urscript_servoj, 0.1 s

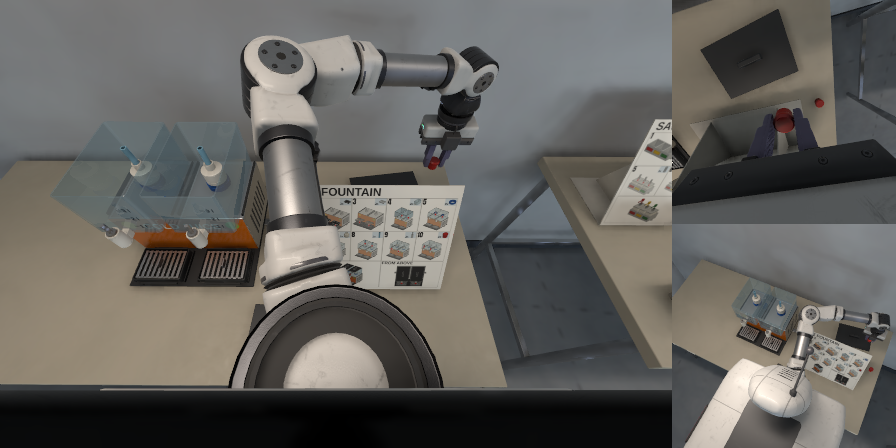R joints -18 106 101 92 75 78 110, 732 -248 236, 1 0 -100, -1 -100 0, 26. Torso joints 668. Base. Head 0 58. Camera 239 0 725, 53 0 -85, 0 -100 0
servoj([-0.3193, 1.8520, 1.7674, 1.6124, 1.3052, 1.3665, 1.9138])
rq_move(194)
set_torso([0.668])
set_base([0.000, 0.000, 0.0000])
set_head([-0.0003, 1.0114])

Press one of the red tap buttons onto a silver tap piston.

servoj([-0.4568, 1.8942, 1.7208, 1.7154, 1.2750, 1.3836, 1.9462])
rq_move(255)
set_head([0.0004, 1.0101])
